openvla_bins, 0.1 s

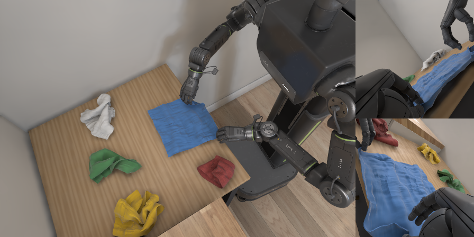R 66 -87 1117, 6 53 85, -50 75 -44, 22, tips 13 24 104, 18 57 105, 3 59 105, -11 59 102, -23 61 92. L 182 71 1046, -51 30 81, 86 23 46, 0, tips 14 -38 102, 18 -49 106, 3 -45 104, -11 -42 102, -23 -44 92. Base. Camera 1802, -9 -48 -87

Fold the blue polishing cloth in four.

129 130 131 130 129 128 52 128 127 128 128 128 128 128 127 128 128 128 128 128 128 128 128 128 128 128 128 128 0 128 128 128 128 128 128 128 128 128 128 128 128 128 128 128 128 128 128
